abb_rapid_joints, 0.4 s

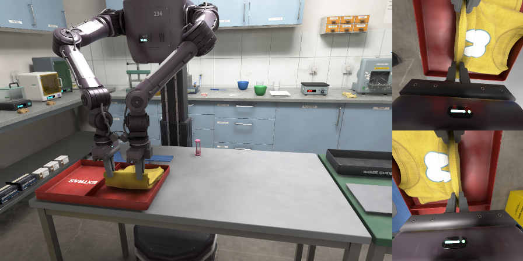R joints 74 9 -124 65 -48 1 57, 483 -55 74, -1 5 -100, 100 7 0, 7. L joints 75 10 -125 68 -47 0 66, 475 60 74, 0 -6 -100, -100 -7 1, 8. Torso joints 931. Base. Camera 1191 463 509, -92 -24 -32, -25 97 -2
T_ROB_R: MoveAbsJ [74.4,8.7,-124.2,65.3,-48.1,1.5,57.5], vmax, fine, tool0;
T_ROB_R: g_MoveTo 7.1;
T_ROB_L: MoveAbsJ [74.7,10.3,-124.6,68.2,-47.2,0.2,66.1], vmax, fine, tool0;
T_ROB_L: g_MoveTo 7.8;
Set_torso [931.3];
Set_base [0.0,0.0,0.0];

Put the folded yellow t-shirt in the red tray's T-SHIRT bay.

T_ROB_R: MoveAbsJ [71.3,4.2,-125.2,54.7,-47.7,6.0,54.1], vmax, fine, tool0;
T_ROB_R: g_MoveTo 5.1;
T_ROB_L: MoveAbsJ [72.0,6.9,-125.4,59.1,-46.6,4.1,62.9], vmax, fine, tool0;
T_ROB_L: g_MoveTo 5.9;
